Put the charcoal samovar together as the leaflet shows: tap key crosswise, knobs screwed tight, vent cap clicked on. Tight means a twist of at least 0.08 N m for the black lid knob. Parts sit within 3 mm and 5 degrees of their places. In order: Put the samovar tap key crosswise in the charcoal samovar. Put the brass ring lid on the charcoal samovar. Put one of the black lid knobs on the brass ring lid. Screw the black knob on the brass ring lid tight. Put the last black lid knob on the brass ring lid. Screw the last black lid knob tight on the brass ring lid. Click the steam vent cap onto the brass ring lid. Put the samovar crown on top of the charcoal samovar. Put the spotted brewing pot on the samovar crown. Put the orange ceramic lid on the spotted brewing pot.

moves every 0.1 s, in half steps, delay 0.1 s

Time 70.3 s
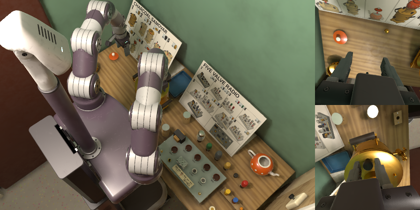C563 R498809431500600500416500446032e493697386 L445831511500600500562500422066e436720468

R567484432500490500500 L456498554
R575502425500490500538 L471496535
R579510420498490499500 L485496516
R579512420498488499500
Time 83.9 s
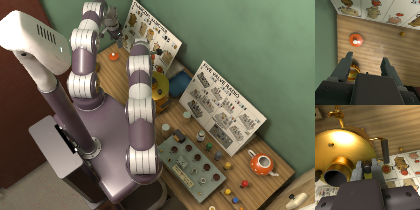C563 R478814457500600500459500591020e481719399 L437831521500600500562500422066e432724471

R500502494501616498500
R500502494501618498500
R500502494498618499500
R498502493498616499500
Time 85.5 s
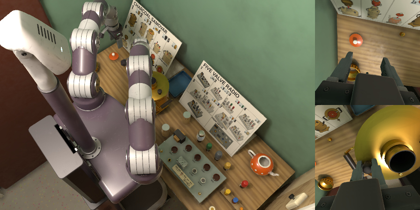C563 R477814457500600501521501402020e481718399 L437831521500600500562500422066e432724471

R499502498500616500500
R499502498500616500500
R499502498500600500500
R499502496500556500500
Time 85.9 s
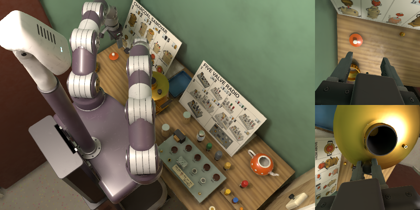C563 R477814457500600500445500416020e481719399 L437831521500600500562500422066e432724471

R499502496500518500500
hold
hold
R499498496500500500515
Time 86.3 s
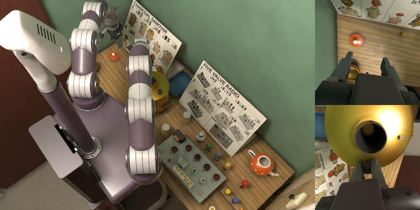C563 R477814457500600500439500421020e481719399 L437831521500600500562500422066e432724471

R499498496500500500511
hold
hold
R501496498500482500500
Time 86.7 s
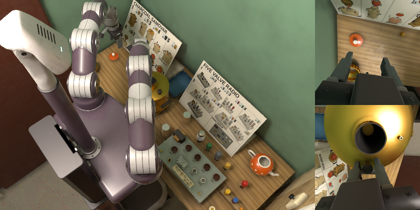C563 R477815457500600500439500421031e481719399 L437831521500600500562500422066e432724471

R501498496500440500500
R501498496500402500500
R499498496500386500500
R499498498499386502500
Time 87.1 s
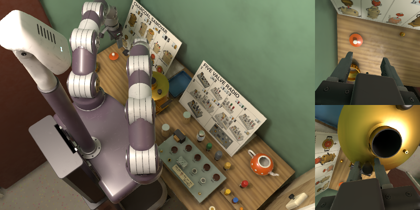C563 R478814457500600500493500400031e481719399 L437831521500600500562500422066e432724471

R499498496499384502500
R501498496499384502500
R501498496500384500500
R501498498502386501500
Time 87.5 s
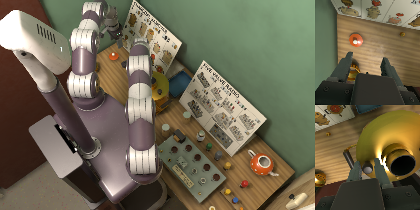C563 R478814457500600500570500428031e481719399 L437831521500600500562500422066e432724471

R499498498499384502500
R499498496499384502500
R499498496500384500500
R499498496500386500500
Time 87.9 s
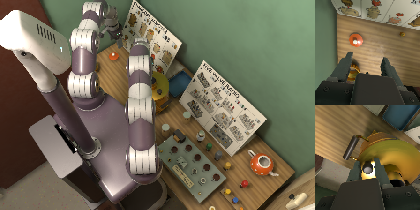C563 R478814457500600500600500504031e481719399 L437831521500600500562500422066e432724471

R499498498500386500500
R501498498499384502500
R501498496499384502500
R501498496500386500500
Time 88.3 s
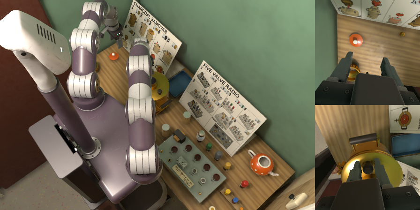C563 R478814457500600499564501577031e481719399 L437831521500600500562500422066e432724471

R499498496502386501500
R499498498502384501500
R499498498500384500500
R499498498500384500500
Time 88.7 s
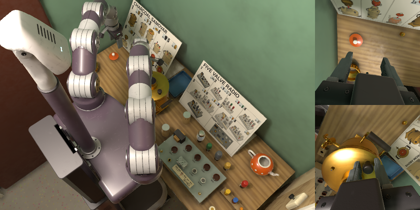C563 R478814457500600500486500599031e480719399 L437831521500600500562500422066e432724471

R501498496499386502500
R501498496499402502500
R501498496500444500500
R499498496502482501469
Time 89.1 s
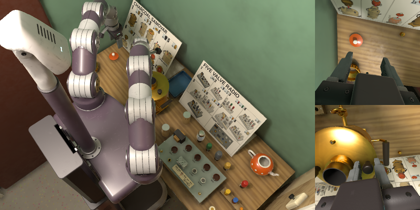C563 R478814457500600500428501570031e481719399 L437831521500600500562500422066e432724471

hold
hold
hold
R501498498500518500500
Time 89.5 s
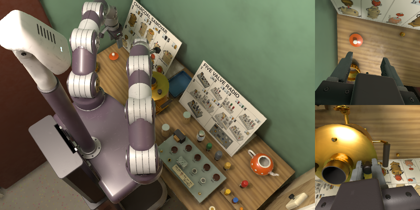C563 R478814457500600500428500569021e481719399 L437831521500600500562500422066e432724471

R501498498500560500500
R499498498501598498500
R499498498501614498500
R499498496501616498500
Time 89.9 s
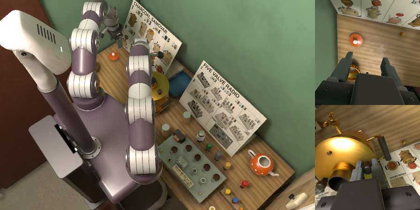C563 R478814457500600500479500598021e481719399 L437831521500600500562500422066e432724471

R499498496500614500500
R499498496500614500500
R499498496501616498500
R499498496501616498500
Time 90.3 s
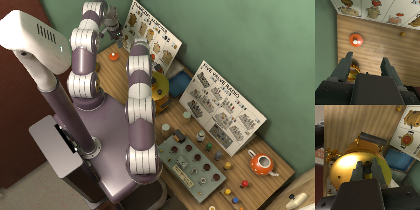C563 R478815457500600500558500581021e481719399 L437831521500600500562500422066e432724471

R501498496500616500500
R501498498500616500500
R499498498501614498500
R499498498501614498500
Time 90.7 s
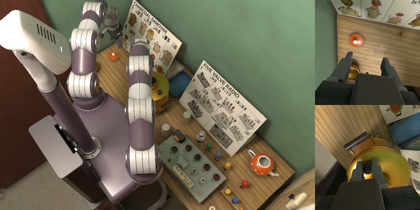C563 R478815457500600500599500511021e481719399 L437831521500600500562500422066e432724471

R499498496501616498500
R501498496501616498500
R501498496501616498500
R499498496501616498500
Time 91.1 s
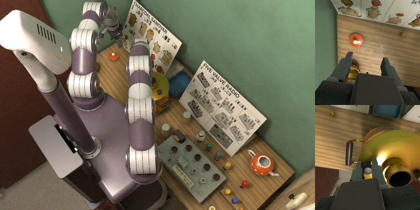C563 R478815457499600500574501433021e481719399 L437831521500600500562500422066e432724471

R499498496499616498500
R499498498498614499500
R501498498500614500500
R501498498501616498500
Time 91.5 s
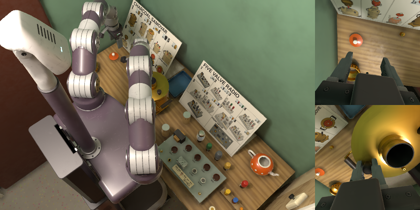C563 R478815457499600500501500400021e481719399 L437831521500600500562500422066e432724471

R499498496499616498500
R499498496500598500500
R499498496500554500500
R499498496500518500500
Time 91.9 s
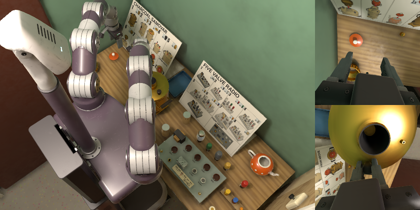C563 R478815457500600500439500420021e481719399 L437831521500600500562500422066e432724471

hold
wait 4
R500496494
hold
hold
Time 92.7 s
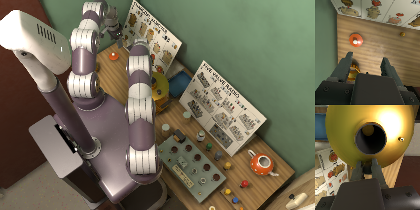C563 R478815456500600500439500421021e481718398 L437831521500600500562500422066e432724471

R501498496500500500515
R501498496500500500511
hold
R499498498
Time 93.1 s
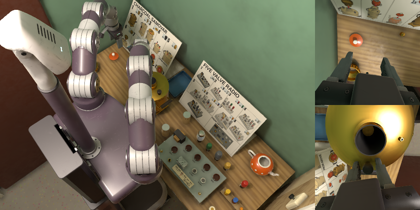C563 R478815456500600500439500421032e481718398 L437831521500600500562500422066e432724471

R499498498500498500500
R499498498500462500500
R499498498500418500500
R499498496500392500500
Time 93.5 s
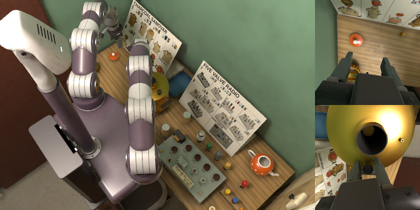C563 R478815456500600500454500411032e481719399 L437831521500600500562500422066e432724471

R499498496499386502500
R501498496499384502500
R501498498501384502500
R501498498502384501500
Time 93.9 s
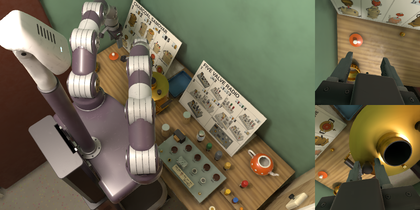C563 R478815456500600500535500406032e481719399 L437831521500600500562500422066e432724471

R499496496500384500500
R499496496500386500500
R499498498499386502500
R501500496500384500500
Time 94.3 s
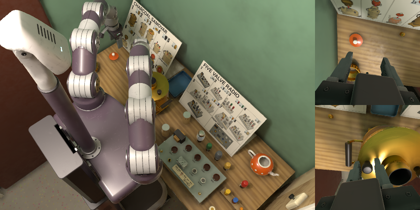C563 R478814456500600500593500462032e481719399 L437831521500600500562500422066e432724471

R501498496500384500500
R499498496500386500500
R499498498500386500500
R499498498500384500500
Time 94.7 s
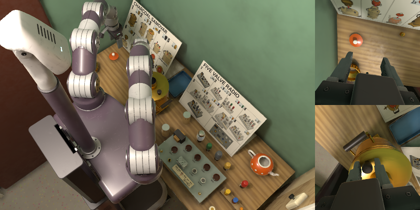C563 R478815456500600500590500544032e481719399 L437831521500600500562500422066e432724471

R499498498499384502500
R499498496499384502500
R501498496500384500500
R501498496502386501500
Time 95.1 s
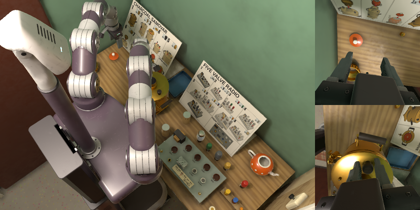C563 R478815456500600499527501596032e481719399 L437831521500600500562500422066e432724471

R499498498502386501500
R499498498500384500500
R499498496500388500500
R501498496499422502500
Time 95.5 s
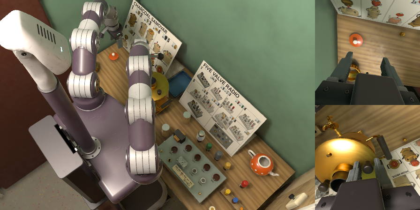C563 R477815456500600500447500585032e480719399 L437831521500600500562500422066e432724471

R501498498500466500500
R501498498
hold
hold
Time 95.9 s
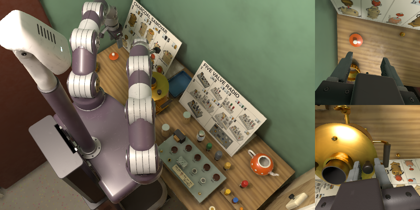C563 R478815456501600500428501569032e481719399 L437831521500600500562500422066e432724471

R499498496500502500468
hold
hold
hold
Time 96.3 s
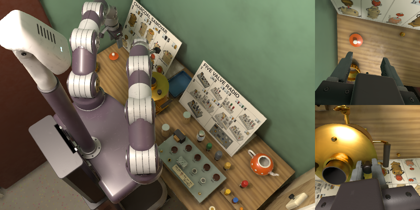C563 R478815456501600500428501570021e480719399 L437831521500600500562500422066e432724471

R501498496502502501500
R501498496502536501500
R499498496500582500500
R499498498500608500500
R499498498500614500500
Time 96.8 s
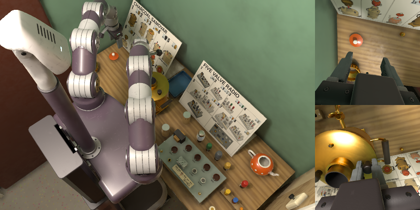C563 R478815456500600500459501591021e481719399 L437831521500600500562500422066e432724471

R499498496501616498500
R499498496501616498500
R499498498501614498500
R499498498501614498500
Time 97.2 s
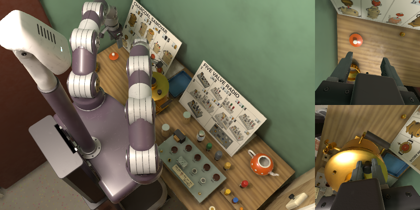C563 R478815456500600500540500591021e481719399 L437831521500600500562500422066e432724471

R499498498501616498500
R501498496501616498500
R501498496501616498500
R501498496501616498500
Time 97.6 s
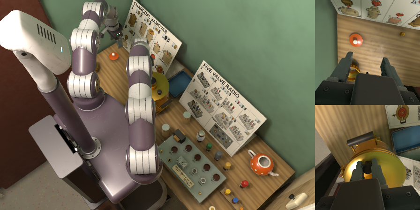C563 R478815456500600499595500531021e481719399 L437831521500600500562500422066e432724471

R499498496501616498500
R499498496501614498500
R499498496501614498500
R501498496501616498500
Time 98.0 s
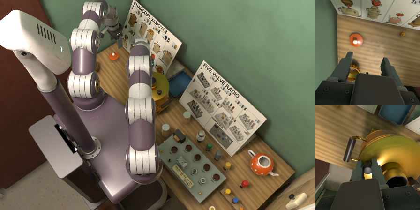C563 R478815456499600500587501450021e481719398 L437831521500600500562500422066e432724471

R501498496499616498500
R499498496499614498500
R499498496499616498500
R499498496499616498500
